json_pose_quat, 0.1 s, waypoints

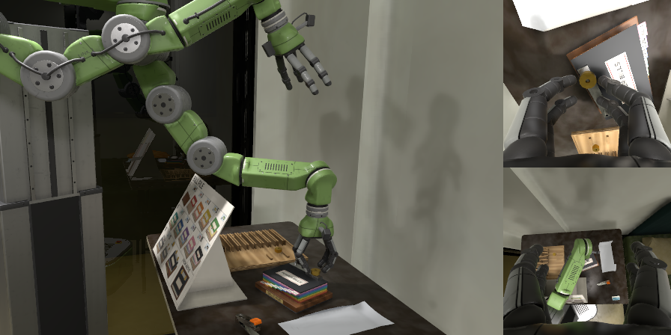R 465 405 580, 23 50 -83, 87 -48 -5, 126, tips 18 -74 147, 18 74 147, -18 74 147, -18 -74 147. L 466 480 80, 0 0 -100, -62 -79 0, 31, tips 18 24 147, 18 -24 146, -18 -24 147, -18 24 147. Base. Camera 1086 -462 578, -66 72 -20, 73 68 2
{"right": {"position": [0.465, 0.405, 0.580], "rotation": [0.166, -0.829, -0.480, -0.235], "gripper": 0.126, "thumb": [0.018, -0.074, 0.147], "index": [0.018, 0.074, 0.147], "middle": [-0.018, 0.074, 0.147], "ring": [-0.018, -0.074, 0.147]}, "left": {"position": [0.466, 0.480, 0.080], "rotation": [0.000, -0.945, 0.328, 0.001], "gripper": 0.031, "thumb": [0.018, 0.024, 0.147], "index": [0.018, -0.024, 0.146], "middle": [-0.018, -0.024, 0.147], "ring": [-0.018, 0.024, 0.147]}, "base": [0.000, 0.000, 0.000]}

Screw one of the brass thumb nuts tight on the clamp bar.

{"right": {"position": [0.465, 0.404, 0.579]}, "left": {"position": [0.464, 0.478, 0.079], "rotation": [0.000, -0.960, 0.280, -0.002], "thumb": [0.018, 0.023, 0.147], "index": [0.018, -0.023, 0.146], "middle": [-0.018, -0.024, 0.146]}, "base": [0.000, -0.001, 0.000]}
